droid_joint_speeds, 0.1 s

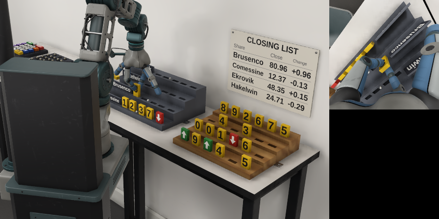R joints -11 22 17 111 -3 48 27, 594 -24 55, 8 2 -100, 82 -57 5, 8, tips 0 -14 157, 124 0 138, 0 13 160, -124 0 138. Torso joints 553. Base. Camera -1149 -449 764, 90 16 -41, 18 -98 1

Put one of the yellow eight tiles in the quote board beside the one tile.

[0.02, 0.01, 0.07, 0.04, 0.00, -0.11, -0.02, 1.00, 0.000, 0.000, 0.000, 0.000, 0.000, 0.000, 0.000, 0.000, 0.000, 0.000, 0.000, 0.000, 0.000, 0.000, 0.000, 0.00]
